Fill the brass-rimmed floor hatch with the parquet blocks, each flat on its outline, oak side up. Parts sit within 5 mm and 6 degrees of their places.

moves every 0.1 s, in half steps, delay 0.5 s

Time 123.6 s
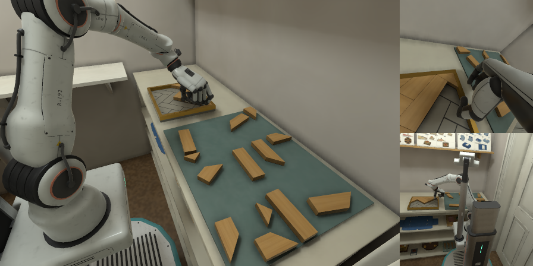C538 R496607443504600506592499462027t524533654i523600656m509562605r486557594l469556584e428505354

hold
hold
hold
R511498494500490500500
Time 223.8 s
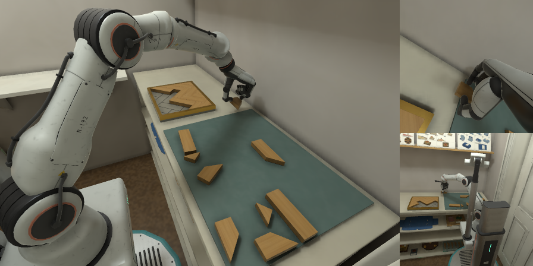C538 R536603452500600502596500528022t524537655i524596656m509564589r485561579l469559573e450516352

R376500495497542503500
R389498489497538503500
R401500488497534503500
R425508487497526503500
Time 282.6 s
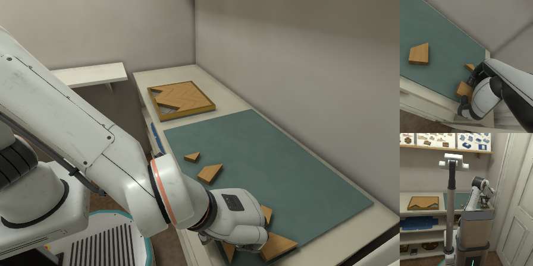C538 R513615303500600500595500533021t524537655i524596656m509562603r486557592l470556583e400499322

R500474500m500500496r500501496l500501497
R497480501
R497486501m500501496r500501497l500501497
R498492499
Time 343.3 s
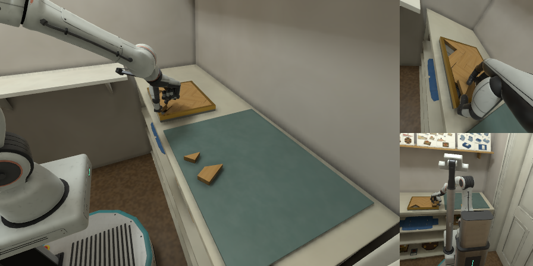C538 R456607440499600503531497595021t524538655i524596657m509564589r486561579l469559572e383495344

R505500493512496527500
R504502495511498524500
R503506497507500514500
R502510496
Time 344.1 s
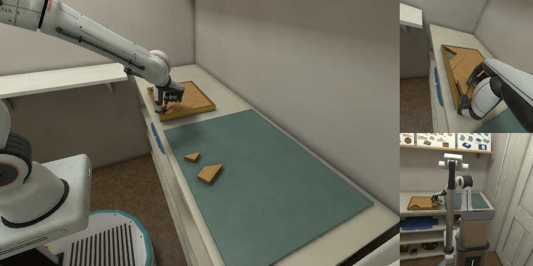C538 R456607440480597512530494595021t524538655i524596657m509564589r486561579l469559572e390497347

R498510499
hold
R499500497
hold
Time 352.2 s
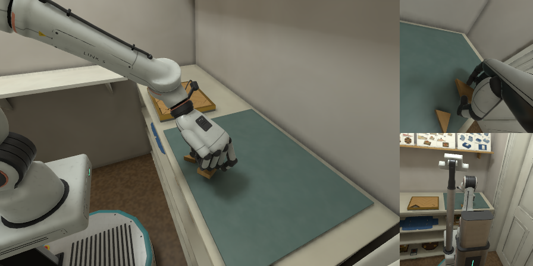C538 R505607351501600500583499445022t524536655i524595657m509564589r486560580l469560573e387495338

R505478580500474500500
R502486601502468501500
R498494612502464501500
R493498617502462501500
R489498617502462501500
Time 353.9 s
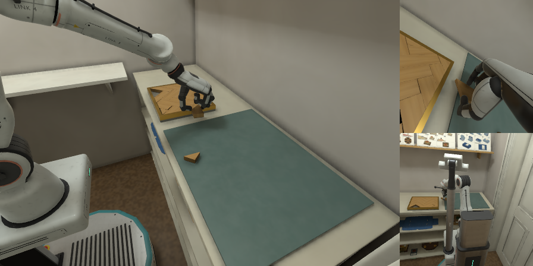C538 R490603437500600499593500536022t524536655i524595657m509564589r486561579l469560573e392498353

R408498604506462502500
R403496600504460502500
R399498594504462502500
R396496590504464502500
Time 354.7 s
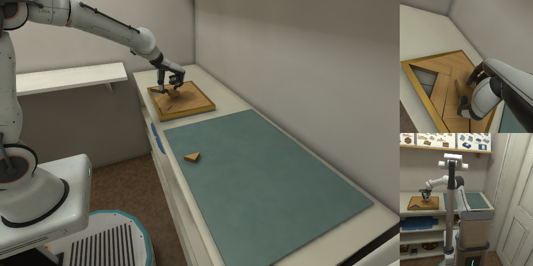C538 R456603481501600499562500578022t524536655i524595657m509564589r486561579l469560573e390503367

R476514511
R490512502
R499508497
R501504498
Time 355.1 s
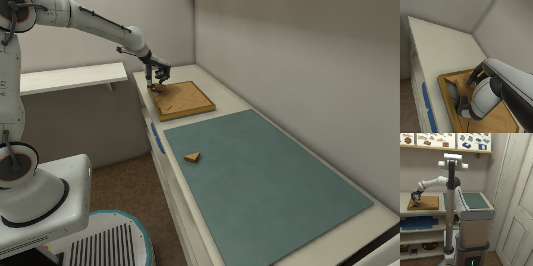C538 R437603496500600500543500590022t524536655i524595657m509564589r486561579l469560573e388505373

R501502498502500501500
hold
hold
hold
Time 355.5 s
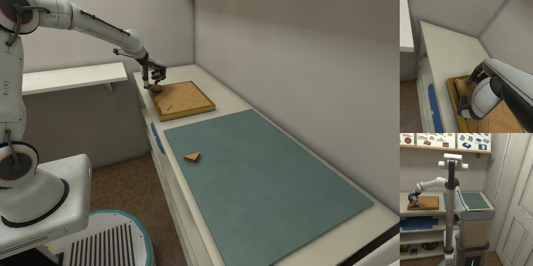C538 R433606498500600501540500592022t524536655i524595657m509564589r486561579l469560573e388506375

hold
hold
R497496497
hold
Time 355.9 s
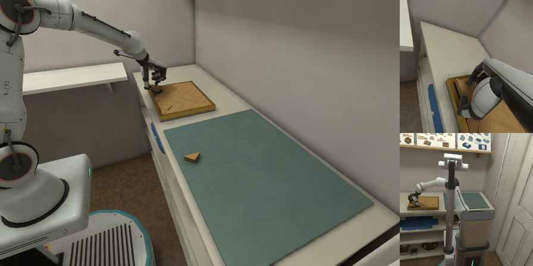C538 R434607498499600501540499592022t524536655i524595657m509564589r486561579l469560573e388506375

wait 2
R501500498
R503502499
R501504498
R501506498
R499512497
R499514497
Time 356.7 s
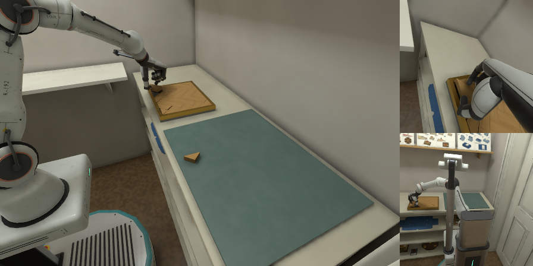C538 R433607498499600501540499592022t524536655i524595657m509564589r486561579l469560573e388506375

R499516497
R501514498
R500512500
R500506500
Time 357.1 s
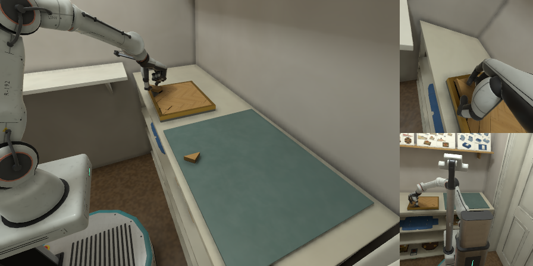C538 R434608498499600501540499592022t524536655i524595657m509564589r486561579l469560573e388506375

R500502500
R500498500
hold
hold
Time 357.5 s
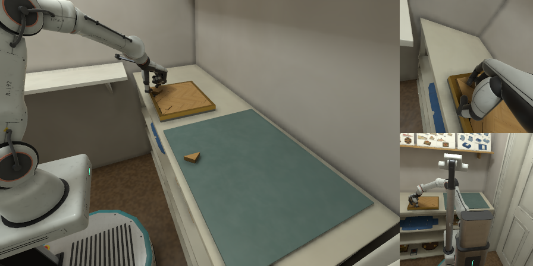C538 R434612498499600501540499592022t524536655i524595657m509564589r486561579l469560573e389507377

Rt501508498i501493498
Rt500501500i500499500
Rt500499500i500501500
Rt500498500i500502500
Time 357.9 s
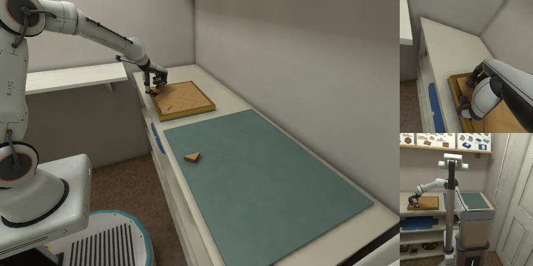C538 R434613498499600501540499592022t524536655i524595657m509564589r486561579l469560573e389507377

Rt500497500i500503500
Rt499496500i499504500
Rt499498500i499504500
Rt500499500
hold
Ri500501500
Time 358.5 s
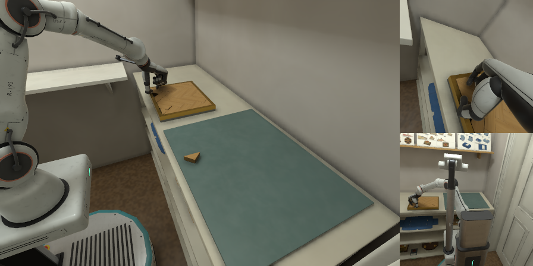C538 R434613499499600501540499592025t524534656i524596657m509564589r486561579l469560573e389507377

R499496497
R499490497
R499482497m500499503r500499502l500499502
R499476497t500501500m500499508r500498506l501497504
R508474491498504499500t500501499i500499500m500499508r500495507l501497508
R525476478498512499500m500500509r500498508l500499505
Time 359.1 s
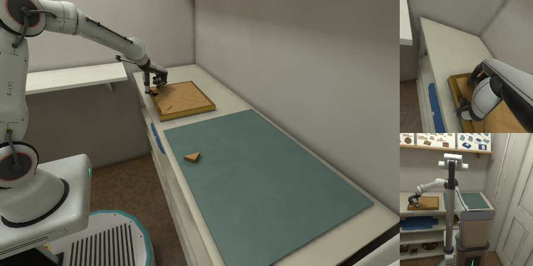C538 R434613499499600501540499592029t524532656i523600657m509564589r486561579l469560573e389507377

R549484458500526500500t500504499i501495499m500499509r500499509l501499508
R571494435500540500500t500507500i500495500l501499505
R587496413500550500500i500495500
R596498398498558499500t500499500i500500501
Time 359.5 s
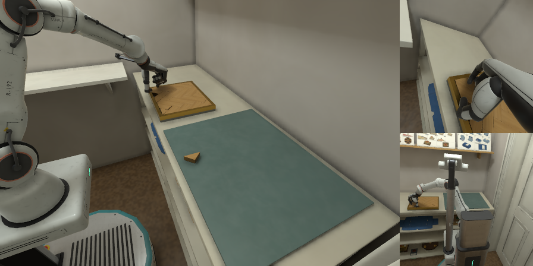C538 R434610498499600501541499591028t524532656i523601657m509563595r486559583l469557576e389506376

R598498388498564499500t500501499i500497499m500500499r500500499l500500499
R594500383496566498500t500499500i500498500m500500501r499500500l501500500
R584500381496564498500t500501500i500497499m499500500
R579498377494564498500t500505499i501494498m500500497r500500497l500500498
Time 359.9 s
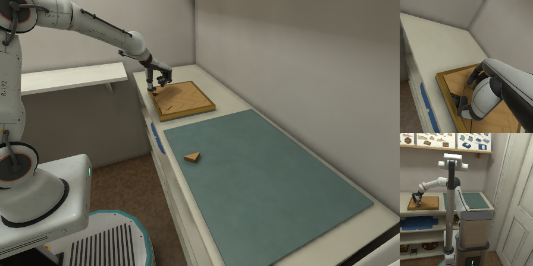C538 R446607488499600502560499580020t524538655i524596656m509562605r486557593l470556584e389503369

R571498374494564498500t500501500i500499500m500501500r501500500l500500501
R562498376494564498500i500501500m500500501r500500501l500500501
R555500371496566498500t500499501i499503501
R549500371496566498500m500500501
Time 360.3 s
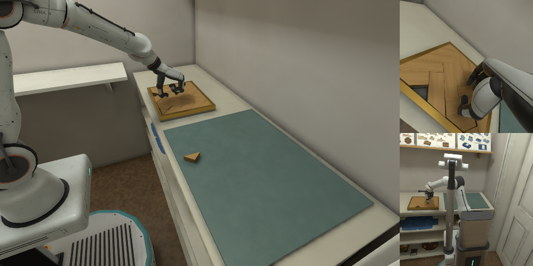C538 R467607464498600502590501543018t524538654i524593657m509562605r486557593l470556584e389500362

R541500369494566499500
R534500371494566499500
R527500370496566500500
R518500371496564500500
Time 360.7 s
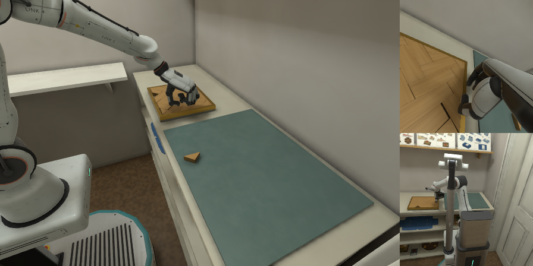C538 R483607434499600503600501490016t524540655i524593656m509562605r486557594l470556585e390499357

R511500374496564500500
R506500374496566500500
R501500385495562502500
R496500394497558503500
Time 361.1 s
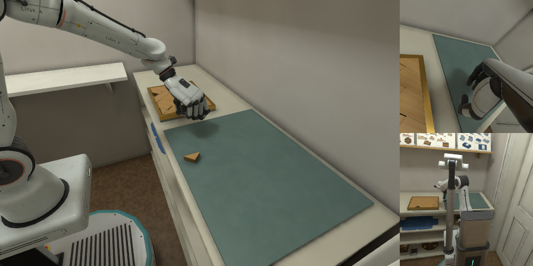C538 R490607410500600502586501449016t524540655i524593656m509562605r486557594l470556585e392499354

R492502416497544501500
R491506440496532500500
R493510465495520502500
R497512486
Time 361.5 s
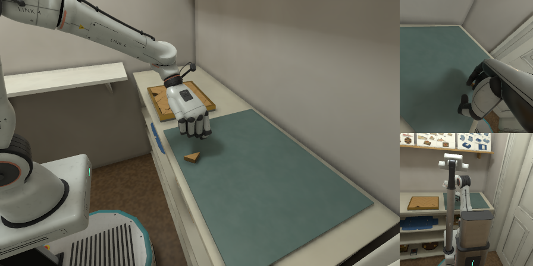C538 R493607380501600501548501412016t524540655i524593656m509562605r486557594l470556585e395499351

R499510497
R498506499500500500500
R498502499
hold
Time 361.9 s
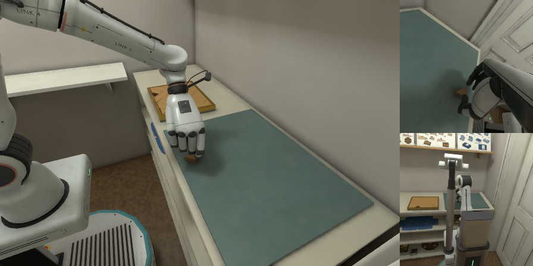C538 R492608367501600501525501403016t524540655i524593656m509562605r486557594l470556585e397499349

hold
R498506499
R499512497
R499518497
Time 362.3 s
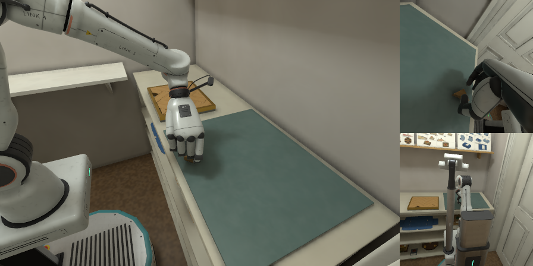C538 R491610366500600500524500403016t524540655i524593656m509562605r486557594l470556585e398499350

R499518497
R498516499
R498510499
R498506499
hold
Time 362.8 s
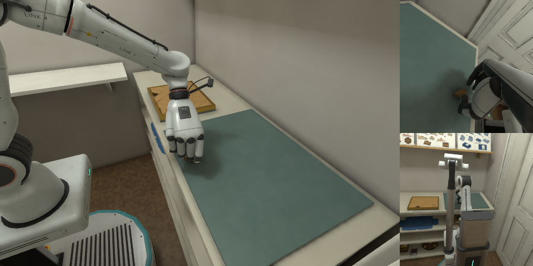C538 R491612366500600500524500403016t524540655i524593656m509562605r486557594l470556585e399500350

hold
Rt500503500i500497500
Rt501505500i501495500
hold
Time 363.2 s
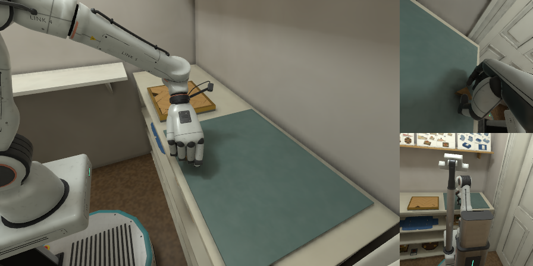C538 R491615366500600500524500403016t524540655i524593656m509562605r486557594l470556585e400500351

Rt500499500i501495500
Rt500501498i500496498m500500499r500500499l501500499
R499500497t500502498i500497498m500500497r500500497l501500497
R499498497t500505498i500497498m500500496r500500496l501500496
R499494497m500500496r500501496
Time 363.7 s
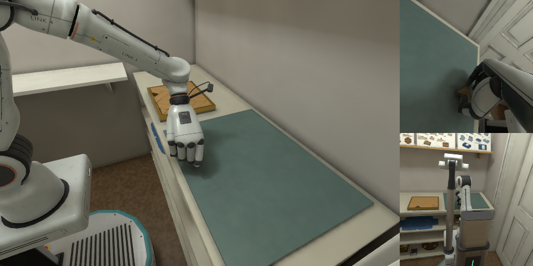C538 R491615366500600500524500403012t524543655i525591657m509562605r486557594l470556585e400500351

R498486499m500500497l500501498
R498478499t501505499i501497499m500500497r500501498l500501498
R498472499i501496499m500500497r500501497l500501497
R499472497m500500496r500501496l501501497
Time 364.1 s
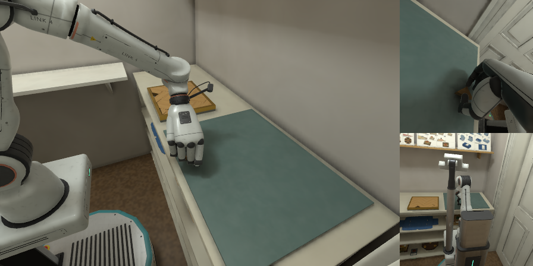C538 R491615366500600500524500403011t524542654i525588656m509562603r486557592l470556583e400500351

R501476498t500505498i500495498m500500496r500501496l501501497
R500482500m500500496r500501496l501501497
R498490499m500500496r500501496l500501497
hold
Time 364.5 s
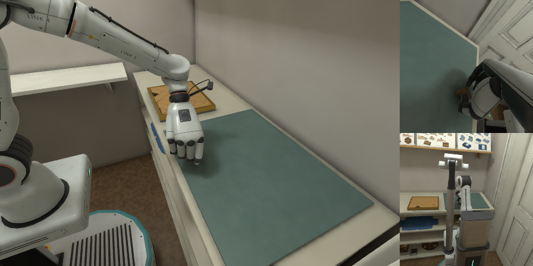C538 R491612366500600500524500403010t524544654i525589656m509562599r486558588l470557580e398500350

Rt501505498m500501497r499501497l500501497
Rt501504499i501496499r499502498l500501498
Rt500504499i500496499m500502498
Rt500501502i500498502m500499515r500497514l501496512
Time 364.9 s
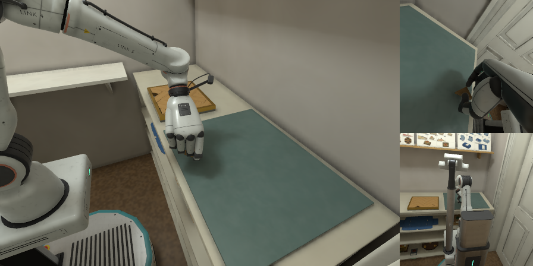C538 R491608366500600500524500403010t524544654i525589657m509562594r486559583l470558576e397499349

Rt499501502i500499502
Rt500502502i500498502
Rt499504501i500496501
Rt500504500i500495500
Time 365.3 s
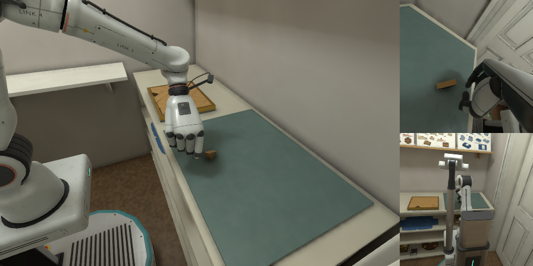C538 R491607366500600500524500403002t525549652i526583654m509563590r486561580l469560572e397499349

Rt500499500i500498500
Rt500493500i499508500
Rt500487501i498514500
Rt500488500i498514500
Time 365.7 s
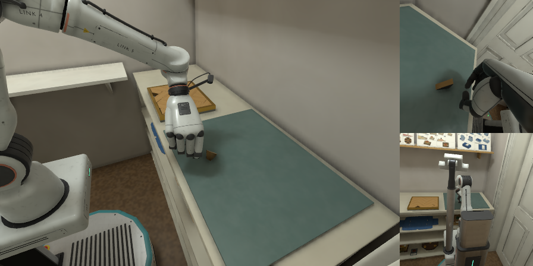C538 R491608366500600500524500403000t525552654i526580657m509562605r486557594l470555584e397499349

Rt500493500
hold
hold
hold
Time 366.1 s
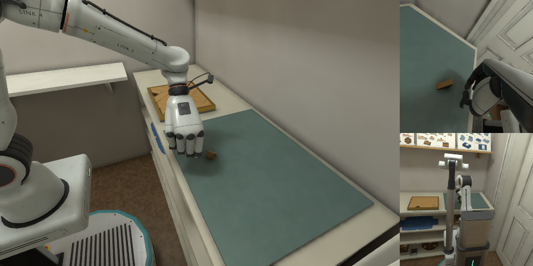C538 R491608366500600500524500403001t524550655i526582657m509562605r486557594l470555585e397499349

hold
R500498500
R500496500
R500500500
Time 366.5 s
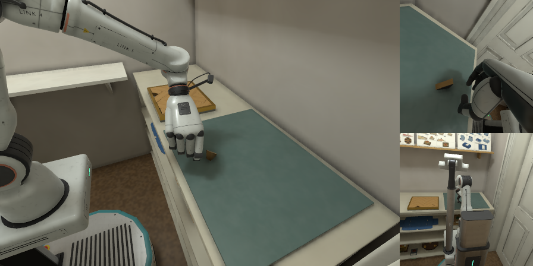C538 R491608366500600500524500403016t524540655i524594657m509562605r486557594l470555585e397499349

R498504499
R498508499
R498510499
R498508499
R498504499
hold
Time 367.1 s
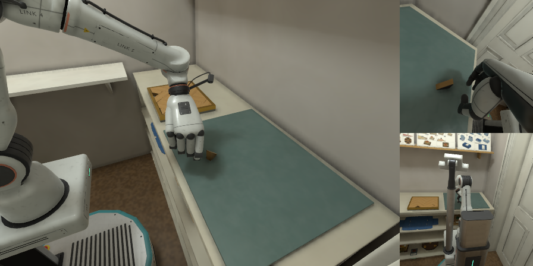C538 R492608366500600500524500403016t524540655i524594657m509562605r486557594l470555585e398499349

R501500498
hold
hold
R498498499t500501500i500499500
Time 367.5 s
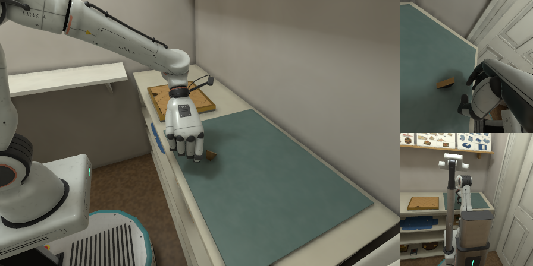C538 R491610366500600500524500403016t524540655i524594657m509562605r486557594l470555585e398499350

R498492499t500495500i500504500
R498484499t499493500i499506499
R498480499
R499480497500498500500
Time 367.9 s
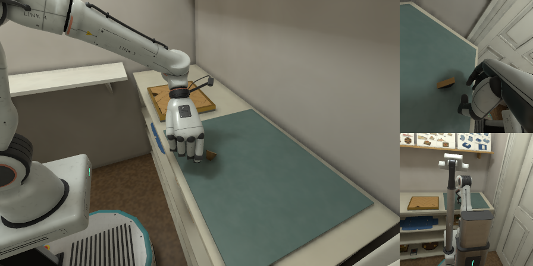C538 R492610366500600500524500403016t524540655i524593657m509562605r486557594l470555585e398500350

R504484500500488500500i500501500
R514488502500476500500
R524494504500460500500
R532496507500448500500
R536498507500440500500
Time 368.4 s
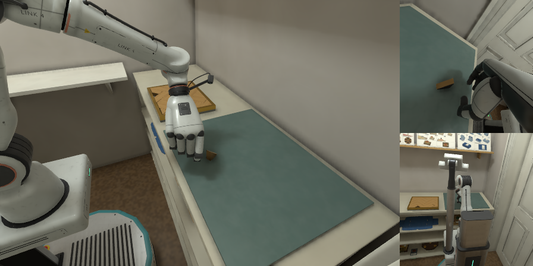C538 R491606366500600500524500403026t523534655i523599656m509562605r486557594l470555585e397499349

R536500507501442498500
R528504506502454496500
R518510503502468496500
R508516501
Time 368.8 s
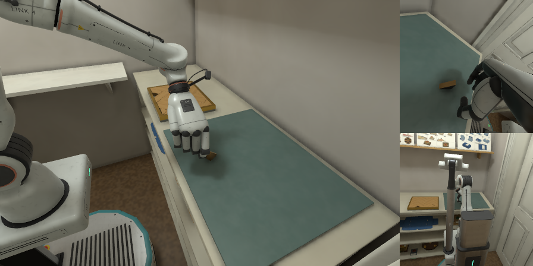C538 R496605367500600500545500411026t523533655i524600656m509562605r486557594l470555585e394498347

R502518501501496498500
R497516501
R492510503
R489504506
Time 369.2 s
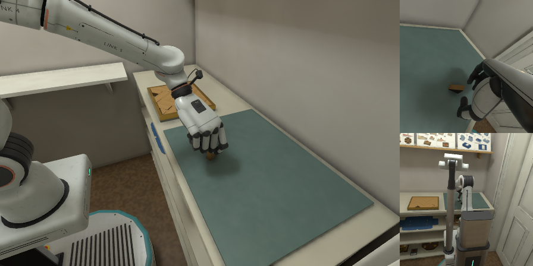C538 R503606369499600499576500435026t523533655i524600656m509562605r486557594l470555585e391497344

R485500509
R483498510
R482498512
R482498512
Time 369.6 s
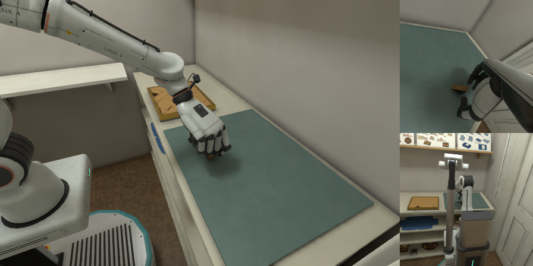C538 R503610369499600499578500438026t523533655i524600656m509562605r486557594l470555585e392497344

R485500511
R488498508
R491498505
R495494502
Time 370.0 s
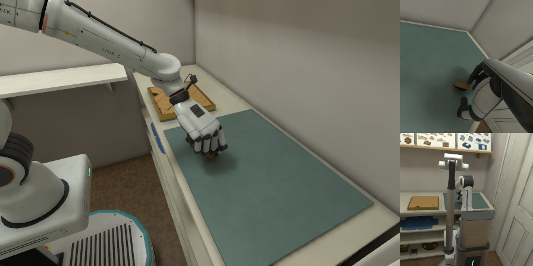C538 R500610372500600500578500438026t523533655i524600656m509562605r486557594l470555585e391497344

R498488499
R501484498
R501486498
R498492499
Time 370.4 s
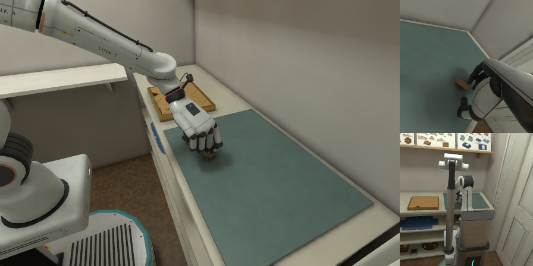C538 R497610374500600499578500438026t523533655i524600656m509562605r486557594l470555585e389496344

hold
hold
hold
R501500498500508500500t501507499i500495500
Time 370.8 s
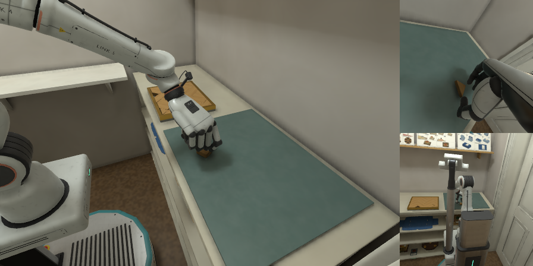C538 R497608374500600500578500438026t523533655i524600656m509562605r486557594l470555585e388496344

R503498497500518500500
R505498498500528500500t501506500i501495500
R505498498500538500500t500499500i500499500
R508500497500546500500t500502499i501496499m500500497r500500497l500501498
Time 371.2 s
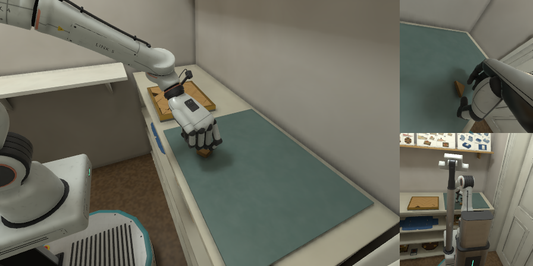C538 R497607374500600500578500438026t523533655i524600656m509562605r486557594l470555585e388496344

R511498496500554500500t500501500i500499500m499500500r501500500l501500500
R511498496500556500500t500502499i500496499m500500499r500500499l501500499
R509500495499554502500t500500501i500501501m500500502r500500502l500500501
R508500497499550502500l500500501
